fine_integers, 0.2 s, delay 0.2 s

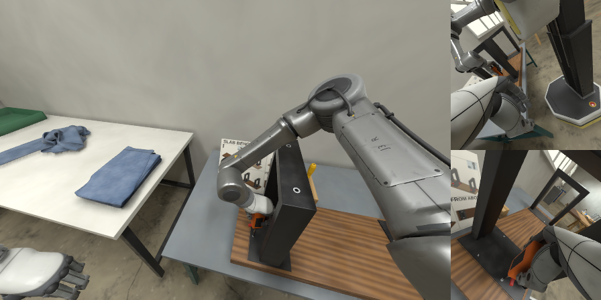R 434 -135 872, 2 0 -100, -6 -100 0, 36, tips 14 24 134, 25 75 135, 7 77 135, -12 66 130. L 228 362 950, 0 0 -100, -6 100 0, 22, tips 15 -32 134, 26 -70 135, 7 -69 135, -11 -44 71. Base. Head -2 37. Camera 139 0 1421, 79 -3 -61, -4 -100 0
43427,-13495,87229,31370,-887,281,3559,1424,2399,13372,2534,7475,13543,687,7682,13525,-1191,6605,13027,22813,36234,95004,929,-31378,-12,2168,1543,-3155,13411,2579,-6963,13526,723,-6924,13540,-1075,-4351,7122,0,0,0,-357,6522

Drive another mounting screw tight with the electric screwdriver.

43419,-13605,86965,31372,-875,241,2086,1623,6397,11872,2260,5076,12719,617,6247,13028,-1090,6605,13027,22858,36221,94994,929,-31374,-35,2215,1543,-3164,13389,2586,-6970,13509,724,-6919,13543,-1077,-4349,7050,-1,-1,-2,-357,6522
